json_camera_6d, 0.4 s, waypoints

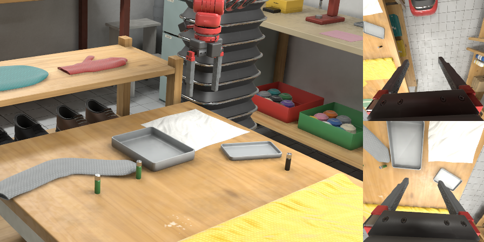R 55 -84 1604, -6 92 38, 76 -20 62, 80. L 598 -325 1731, -7 92 38, 76 -20 62, 80. Camera 1581, 6 -92 -38
{"right": {"position": [0.055, -0.084, 1.604], "rotation": [-0.644, -0.327, 0.691, 0.762, -0.198, 0.617], "gripper": 0.080}, "left": {"position": [0.598, -0.325, 1.731], "rotation": [-0.644, -0.326, 0.692, 0.762, -0.197, 0.617], "gripper": 0.080}}

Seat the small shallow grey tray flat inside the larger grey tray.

{"right": {"position": [0.064, -0.073, 1.611], "rotation": [-0.612, -0.319, 0.724, 0.789, -0.185, 0.586], "gripper": 0.058}, "left": {"position": [0.598, -0.325, 1.731], "rotation": [-0.644, -0.326, 0.692, 0.762, -0.197, 0.617], "gripper": 0.080}}
